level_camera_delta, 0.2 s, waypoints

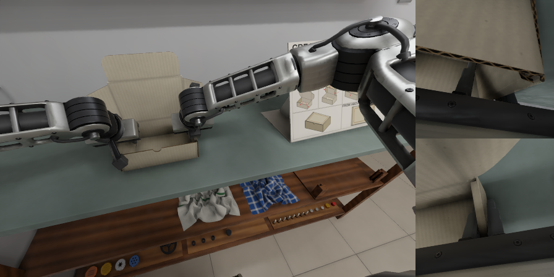R -57 340 421, -14 80 58, 97 0 24, 9. L -249 335 363, -15 81 57, -97 0 -25, 28. Base. Camera 366, 0 67 75, 100 0 0

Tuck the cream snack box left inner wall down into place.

R498501500500499500497 L488502501499499500487 B500500500
